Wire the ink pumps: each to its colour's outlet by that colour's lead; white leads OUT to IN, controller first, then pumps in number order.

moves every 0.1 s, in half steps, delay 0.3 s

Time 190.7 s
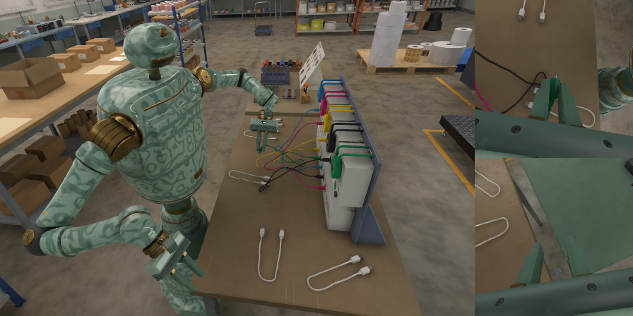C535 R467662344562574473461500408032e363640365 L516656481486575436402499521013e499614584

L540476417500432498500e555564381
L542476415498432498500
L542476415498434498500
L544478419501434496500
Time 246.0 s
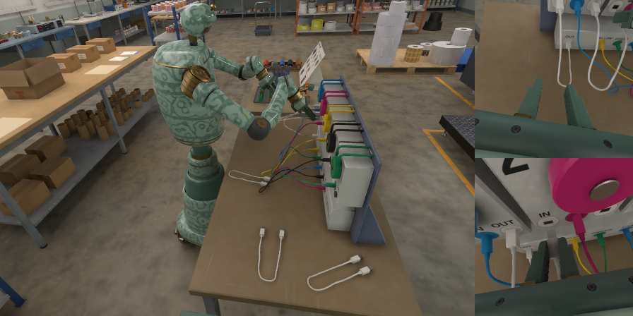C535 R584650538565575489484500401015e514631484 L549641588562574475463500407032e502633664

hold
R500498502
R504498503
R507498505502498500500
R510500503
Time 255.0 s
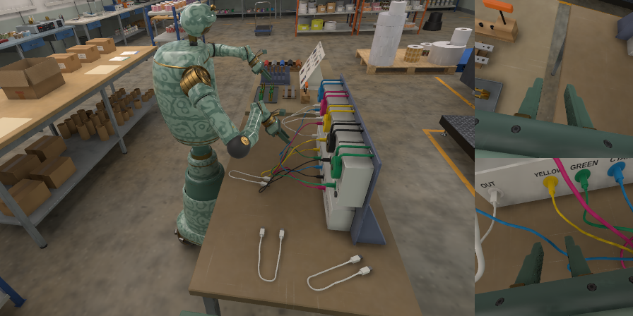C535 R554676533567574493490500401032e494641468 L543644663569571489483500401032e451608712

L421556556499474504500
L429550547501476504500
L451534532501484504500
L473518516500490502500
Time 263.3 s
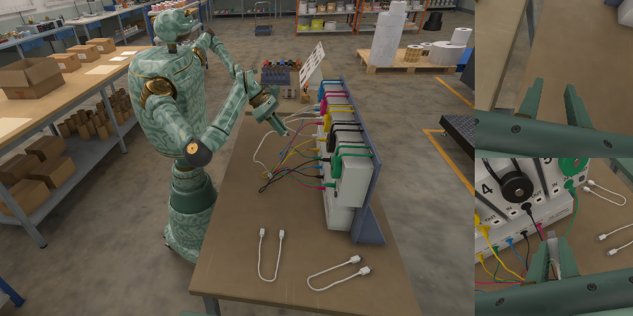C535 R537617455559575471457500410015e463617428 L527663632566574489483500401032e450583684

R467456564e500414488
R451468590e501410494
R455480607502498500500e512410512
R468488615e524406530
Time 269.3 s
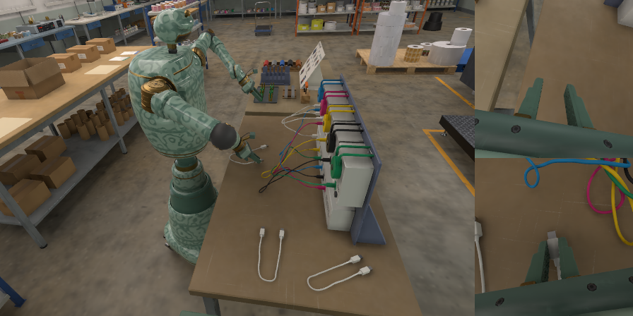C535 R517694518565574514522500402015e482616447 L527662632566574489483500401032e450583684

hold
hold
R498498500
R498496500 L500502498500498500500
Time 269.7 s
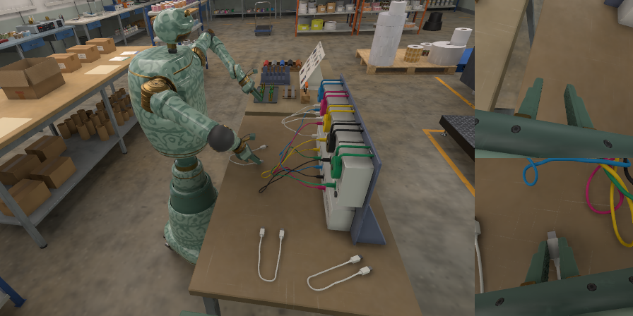C535 R517695517565574516523500403015e480617446 L527663632566574489483500401032e450583684

R500492500 L503506492500494500500
R501486494500504500500 L510518475500482500500
R503480482500512500500 L515534448500468500500
R503486464500522500500 L513542419500462500500
R504500442500536500500e484512484 L509540396502464500500
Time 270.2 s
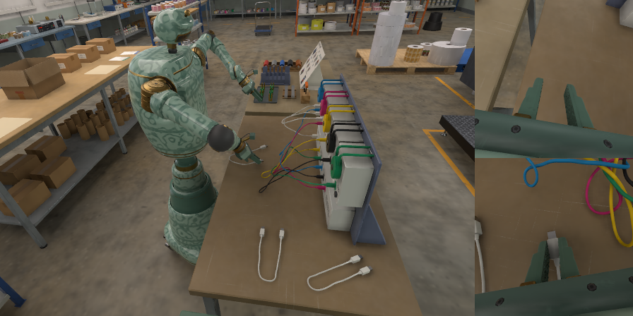C535 R517694517565574515523500403015e480617445 L528664631566574491487500401032e451585684

R504510430500544500500e482520485 L500532383502470500500
R504514426500546498500e482522487 L495524376502476498500
R502514442498538498500 L493520376502480498500
R501508464498524500500 L491518376500482498500e538624356
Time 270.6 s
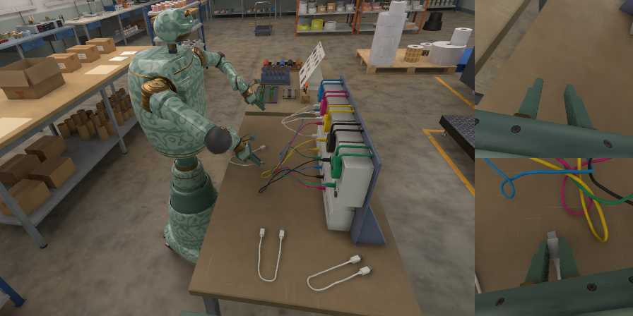C535 R517692508567575503504500400015e478617442 L530672614566575508512500401032e464615678

R501504482500512500500 L489516375500484498500e521604347
R501500494500504500500 L487514377502486498500e506588345
L487512377502486500500e492572343
L487512377500486500500e472560341
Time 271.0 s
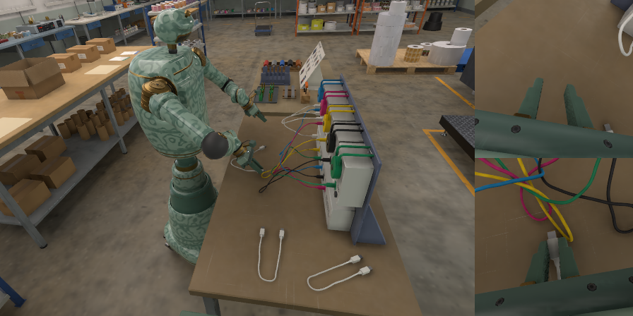C535 R518694498566574487481500402015e475621440 L529677589564575518527499404032e476647652

L486516385498488498500e460544353
L486528399500490498500
L490540428500492498500e484506427
L495554461e496500473
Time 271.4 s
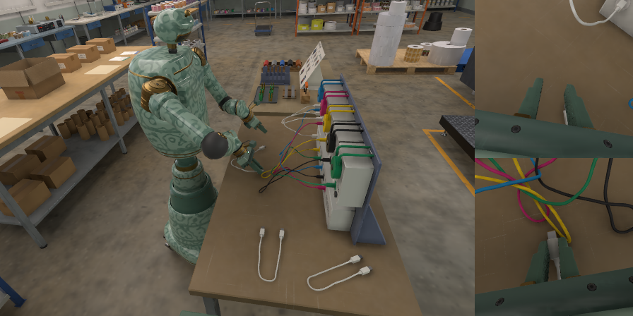C535 R518695497565574486480500402015e475620440 L527680564562575525537500407032e474663619

L498552488
L500534500
L500516500
L500506500
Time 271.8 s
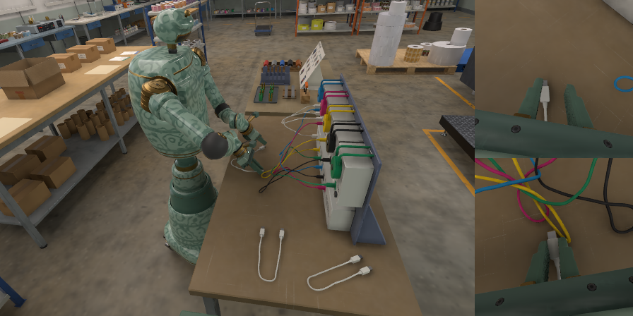C535 R518695497565574486480500402015e475621440 L526690551560574529542501409032e470665601

hold
hold
hold
hold
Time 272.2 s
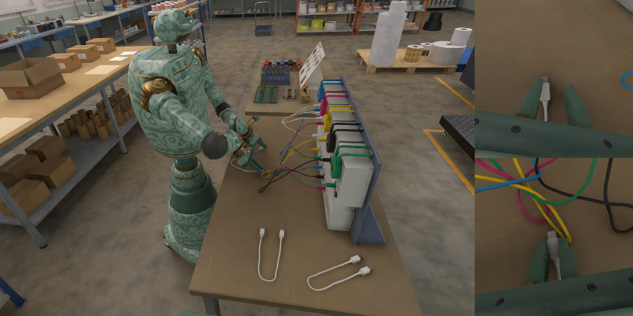C535 R518695497565574486480500402015e475621440 L526693551561574528542500409032e471665603

hold
R498498498
hold
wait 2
L498502502500494500503
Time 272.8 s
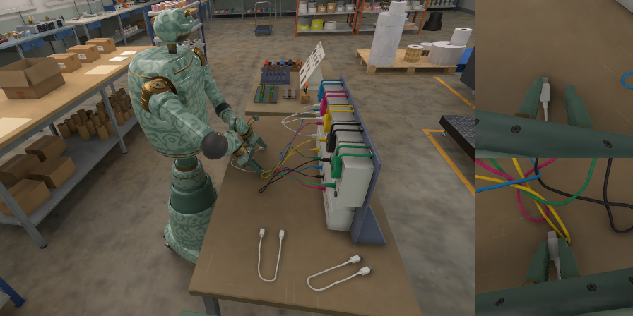C535 R518694497565574486480500402015e475621440 L526693551561574528542500409032e471665603

L493504505500490500500
R498500500 L491512509500484502500
L488518510500482502500
L493522507500486502500
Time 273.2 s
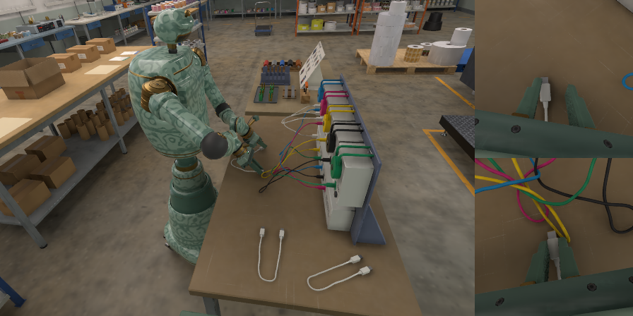C535 R518694497565574486480500402015e475620440 L526693551560574529544500410035e470665602

L495522503
L500516502
L500508500
hold
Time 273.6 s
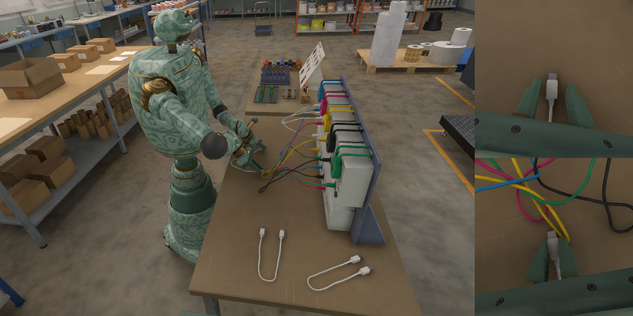C535 R518695497565574486480500402015e475621440 L524697553556575536553501415035e467667599

hold
L498500500498500500465
hold
hold
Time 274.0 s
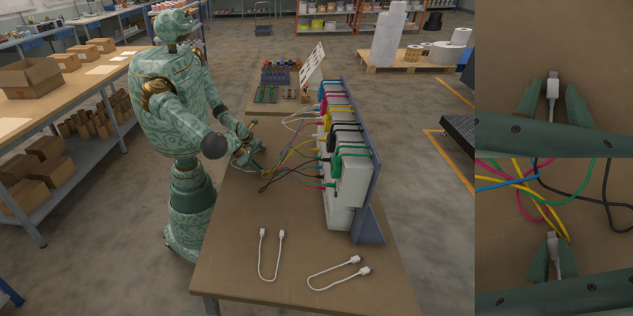C535 R518695497565574486480500402015e475621440 L524699553556575535553501415035e467667600

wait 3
R500494500 L500494502
R500490500 L500484500
R500480500 L500464498
R500468500 L501444496500502500500
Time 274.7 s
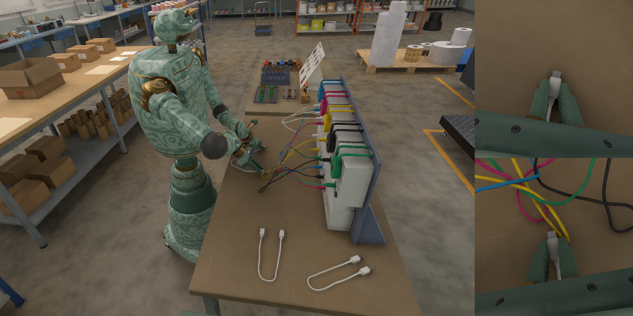C535 R518695497565574486480500402015e475621440 L524699553556575535553500415015e467667600

R502458498 L504426486500510500500
R503450494500498500500e498466484 L510414473502520498500
R508444485500496500500e495456477 L520408456502532498500
R513440478500494500500e488450470 L532408444500540500500
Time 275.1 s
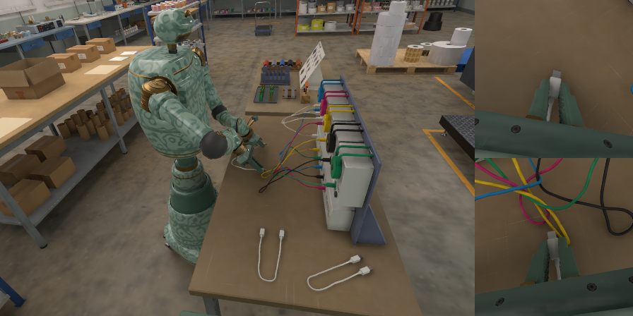C535 R518691497565574487480500402015e474619439 L524692553556576534553499415015e465667598

R527442467500494500500 L551412437500542500500
R540444463502492502500 L565420438500538500500
R552448459502492502500 L575428442500536500500
R560452460500492500500 L583434443500534502500e594428493
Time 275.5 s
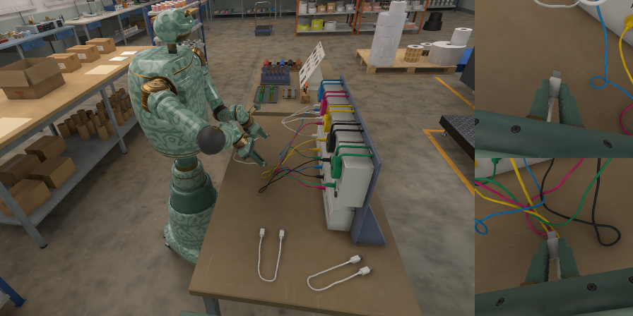C535 R520679494566574488483500401015e473610434 L528674544562575522534500406015e470664592

R566460461500492500500 L590440446500530502500e593418499
R570462463500492500500 L596444451498528500500e585412500
R574466464500494500500 L595450453498526500500e571414500
R573468466500494500500 L593458457498524500500e557418494
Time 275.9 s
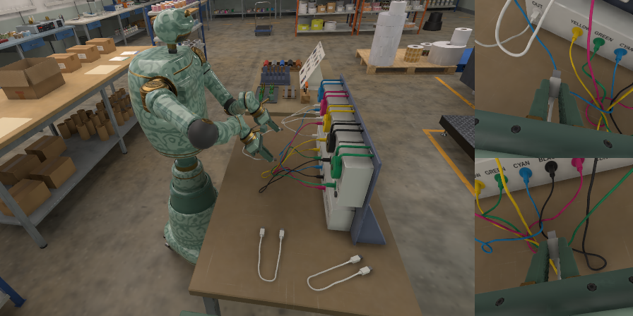C535 R530669486566575493489500401015e468600428 L543658532565576506508501400015e487652588

R573472470500494500500 L588476466498516500500e540430489
R568474473 L582496477498510500500
R558478476500496500500 L573512486
R545482480 L562516493
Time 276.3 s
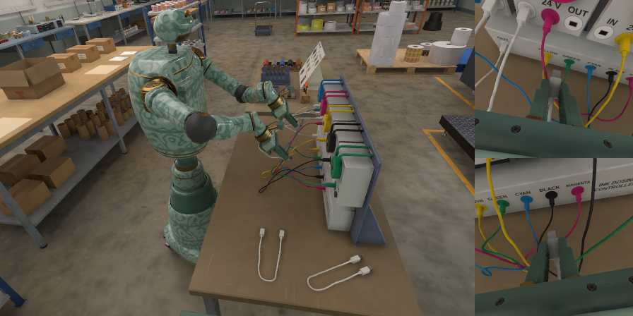C535 R545662479566575496494500400015e468594427 L563648521565576494489501401015e502634586

R532486486e511488510 L541514496
R517492492 L521508497
R506496497 L510504501
L504500503
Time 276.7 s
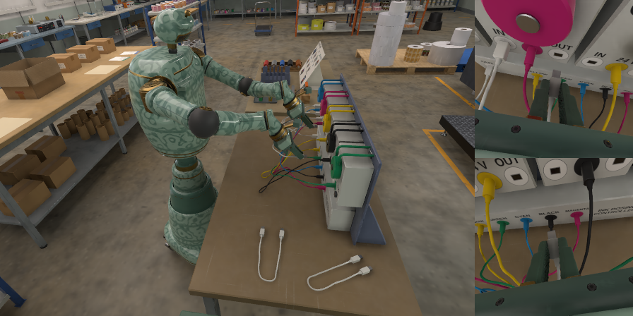C535 R558657474566575498497500400015e470592429 L578648517564576490485500401015e506624582

R500498502500498500500
hold
hold
hold
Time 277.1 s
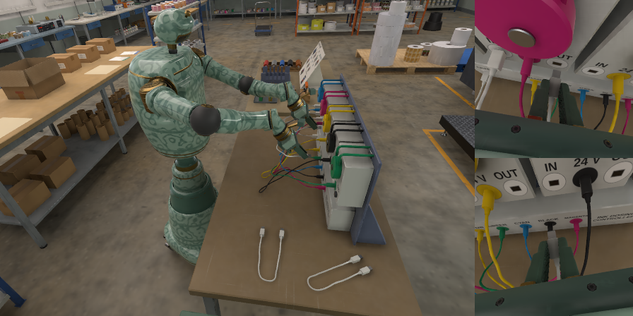C535 R561656473566575498497500400015e471591430 L581649517564576490485500401015e506623581

L502500500
R498500500 L506500501500498500500
L510498499
L510498499
L508498499
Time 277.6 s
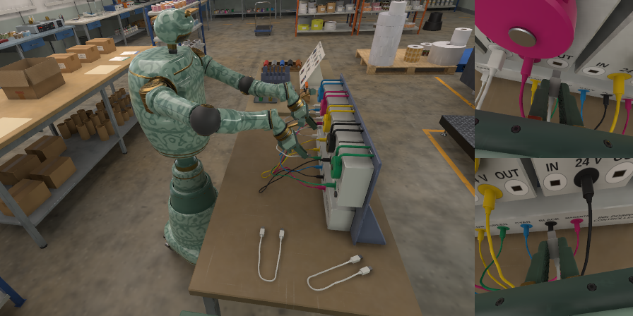C535 R561656473566575499498500400015e471591430 L581650517564576490485500401015e506623581

L508500499
L508500499
L510498499
L510496499
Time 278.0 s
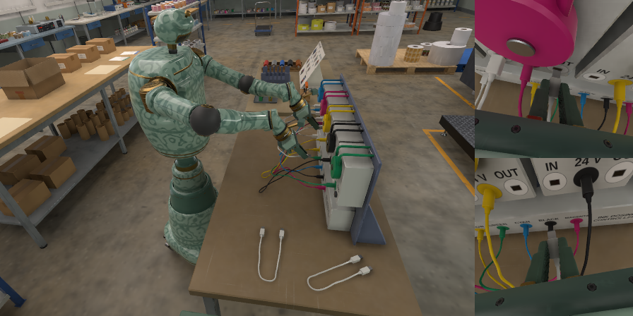C535 R561657473566575499498500400015e471591430 L584650517564576491486500401015e507621579

L512496500
L514498498
L518498499501500496500
L520498499
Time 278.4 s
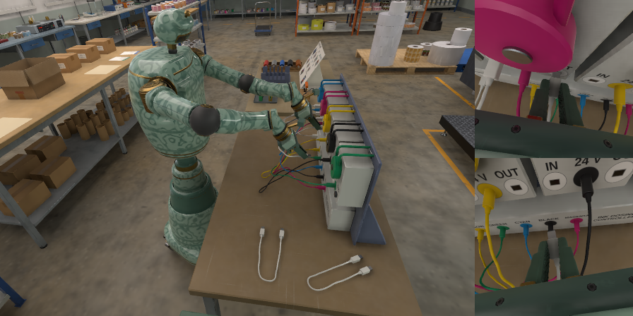C535 R561656473566575499498500400015e471591430 L585650516564577490486500401015e507619578

L522496499
L527498498
L531498498
L531498498
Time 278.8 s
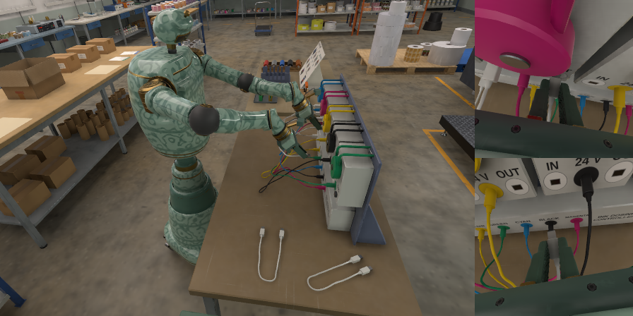C535 R560656473566575499498500400015e471591430 L586650516563577491486500401015e506617576

L533498499
hold
hold
hold
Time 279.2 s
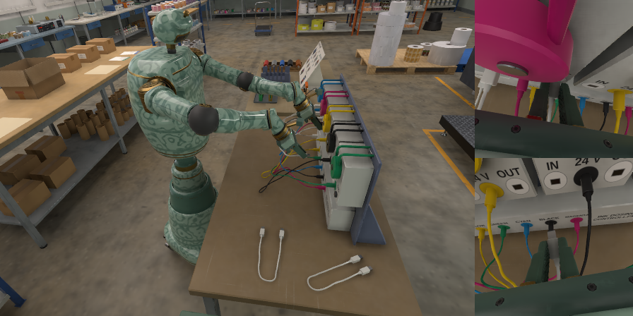C535 R560656473566575499498500400015e471591430 L587650516563577491486500401015e506615574

L512498500501500496517
R504504499 L500500500500500498500
R496502499 L490502501
R477496505 L483492504
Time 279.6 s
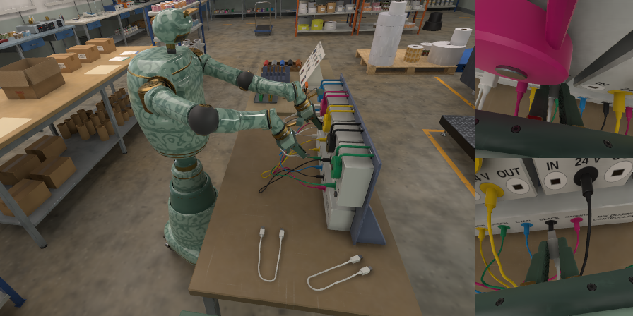C535 R560656473566575499498500400015e471591430 L588650516562578491486500401015e506615574

R446490513 L473474502500500500500
R421488519500502500500 L463464503e505510523
R409474528500504500500 L442458508
R414458536500506500500 L423460515500502500500
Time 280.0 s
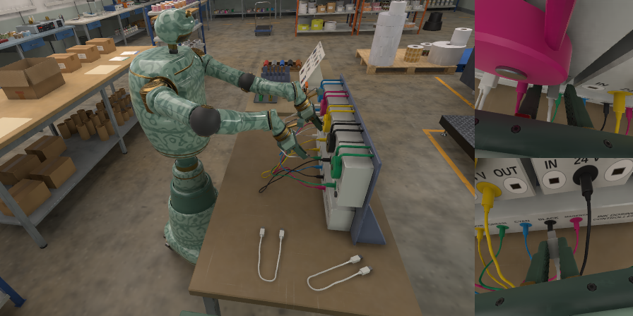C535 R559656473566575499498500400015e471591429 L587649516563577491486500401032e507617576

R447448545500510500500e507466509 L411468528500504500500
R491448549500514500500 L409478544500510500500e487562551
R545464541500514502500 L418494563500518498500e483566574
R583482528498512502500 L428504583498524498500e483562595
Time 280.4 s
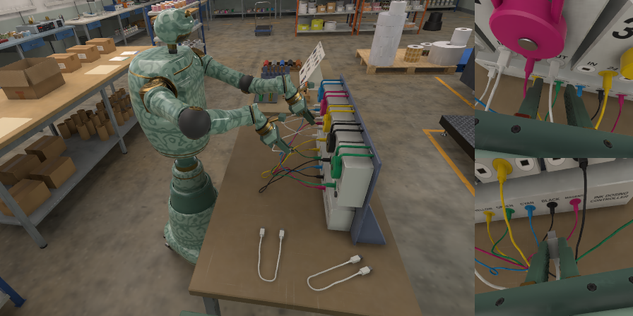C535 R542651478566575497495500400015e464589424 L575641517563577491485500401032e507622582

R595500526498508500500 L433510592500528500500
R594508533500504498500 L434510594500530498500
R579508556 L439510588498528498500
R564504574500500498500 L444508579498524500500
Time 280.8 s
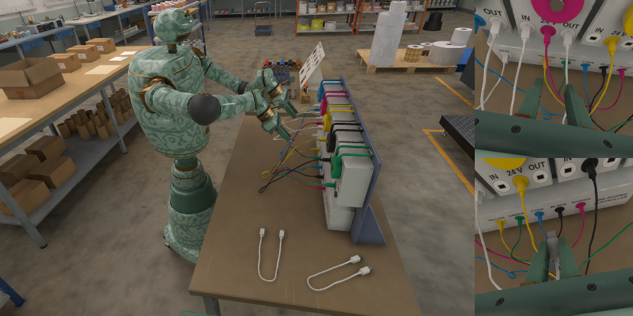C535 R548644486565576490486500401015e473582433 L558639530563576483474500404032e504636597

R557508567 L462506555500518500500
R558514545 L479504531
R556520520 L491502509502504500500
R550520505
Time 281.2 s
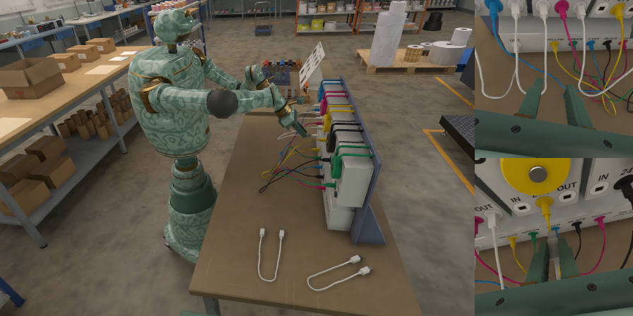C535 R565646497565575489483500401015e485585448 L545641548560574470455500411032e498644619

R532514500 L498500500
R516506502
R506500501
R502500500
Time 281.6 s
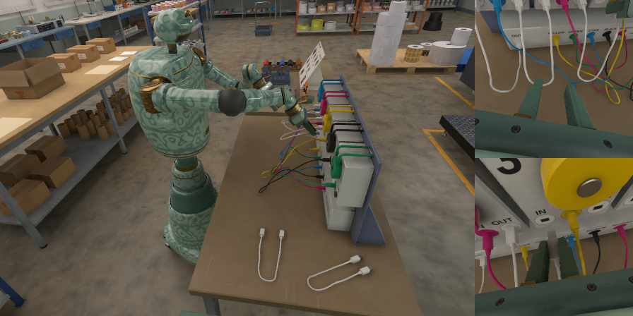C535 R577649503565575489483500401015e491590459 L542641551559574468451501413032e496645625

hold
hold
hold
R502500502
